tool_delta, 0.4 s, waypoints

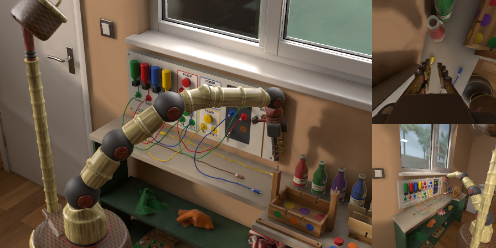R 375 1212 1856, 15 98 10, -29 14 -95, 20. Base. Camera 1346, 0 50 87, 100 0 0

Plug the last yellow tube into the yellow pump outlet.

R519503576503493535500 B500500500
